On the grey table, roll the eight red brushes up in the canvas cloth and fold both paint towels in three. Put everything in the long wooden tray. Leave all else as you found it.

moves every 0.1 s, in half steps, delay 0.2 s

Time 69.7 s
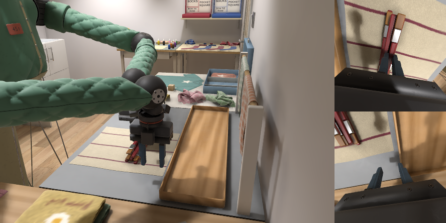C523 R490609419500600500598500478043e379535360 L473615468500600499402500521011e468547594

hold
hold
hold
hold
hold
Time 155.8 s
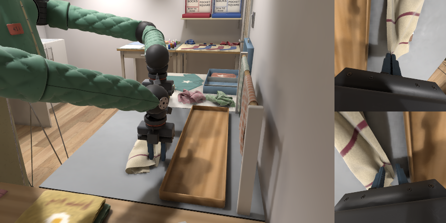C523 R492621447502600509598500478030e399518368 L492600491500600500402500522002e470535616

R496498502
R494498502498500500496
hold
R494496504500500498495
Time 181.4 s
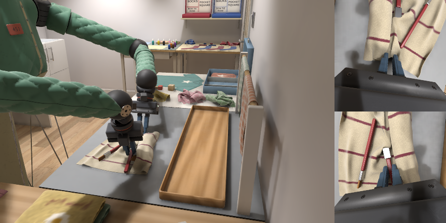C523 R469620454508594533600493496011e378519357 L474622492491591459402500522013e457561639

R498496490
R498496492
R498496494
hold
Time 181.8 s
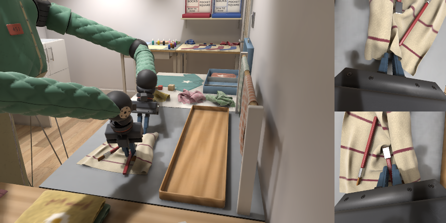C523 R469620452508594534600494495011e377519356 L475622493491591459402500522013e457561639

hold
hold
hold
hold
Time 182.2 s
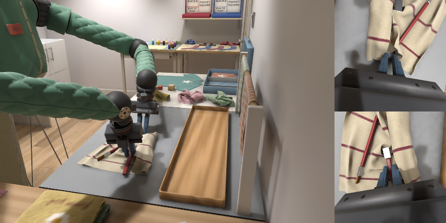C523 R469620451508594534600494495011e376519356 L475622493491591459402500522013e457561639

L500494504
L500490506
L500484508
L498480508
R496496502 L498476508
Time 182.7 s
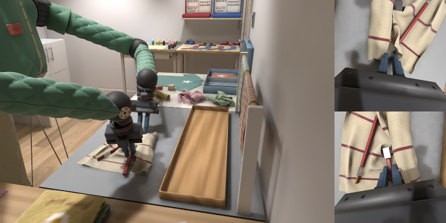C523 R469620451508594534600494495011e376519356 L475620494491591459402500522013e457560640

R496494502502500500500 L498476506500500500503
R496492502504502498500 L498478502
R496490502506502498500 L496478496500500500506
R494488504506500498500 L492476488
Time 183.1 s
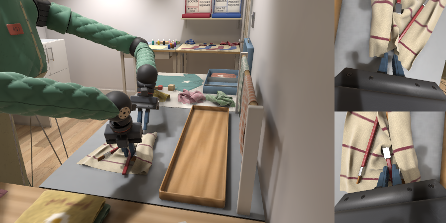C523 R468620451508593535600494494011e375519355 L475617494491591459402500522014e458558641

R494488504508500500500 L488472482500500498505
R494486504508502500500 L488472478
R496486502508502498500 L488474478500500500504
R496486504508500498500 L488476478
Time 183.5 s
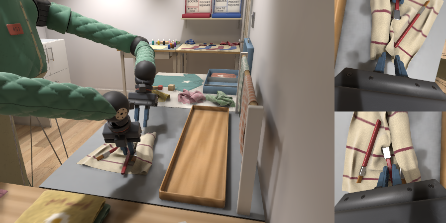C523 R467618451509591540600494493011e373519354 L473612491491591459402500522024e459557638

R496490504506500498500 L488480480
R496492504504500500500 L490484486
R496494504504500500500 L492488492
hold
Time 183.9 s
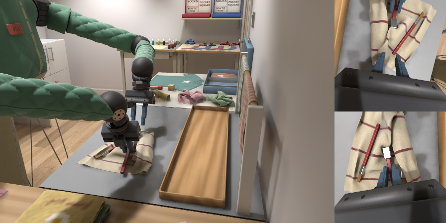C523 R467616452510589544599493492011e371519354 L471608486491591459402500522028e461556634

R496496502 L498496500498500500503
hold
R498496502
hold
